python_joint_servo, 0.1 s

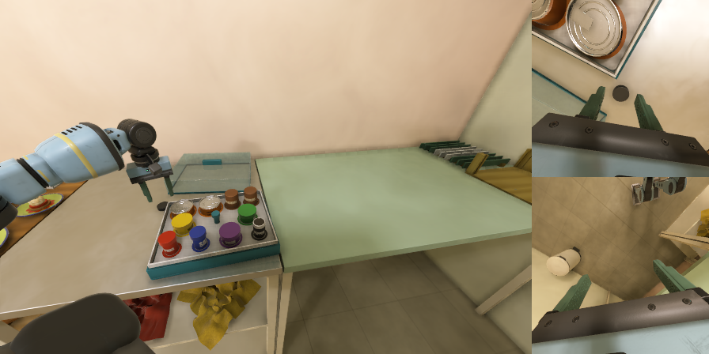R joints 38 126 25 112 136 -101 33, 339 -369 337, 0 0 -100, 0 100 0, 110. L joints 109 79 -71 83 87 -96 61, 470 588 70, 0 -1 -100, -85 52 0, 53. Torso joints 347. Base. Head 30 32. Camera 212 44 449, 74 42 -53, 49 -87 0
right.servo_j([0.657, 2.199, 0.436, 1.957, 2.376, -1.759, 0.576])
right.gripper.move(0.110)
left.servo_j([1.895, 1.387, -1.246, 1.444, 1.525, -1.672, 1.073])
left.gripper.move(0.053)
torso.move(0.347)
base.move(0.000, 0.000, 0.000)
head.move(0.516, 0.562)

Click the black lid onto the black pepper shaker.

left.servo_j([1.876, 1.370, -1.286, 1.359, 1.515, -1.606, 1.006])
